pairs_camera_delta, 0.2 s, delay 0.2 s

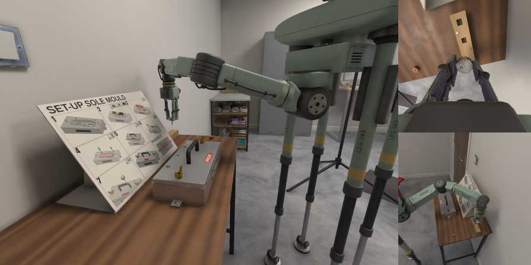R -145 -84 927, 3 95 30, -87 -12 47, 34. Base. Camera 1109, -4 -96 -29

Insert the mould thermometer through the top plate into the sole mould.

position x=+22 y=+20 z=-119 rotation rx=+0.0 ry=+0.1 rz=-0.3 grip=-34 | base forward=+0 left=+0 turn_left=+0.0
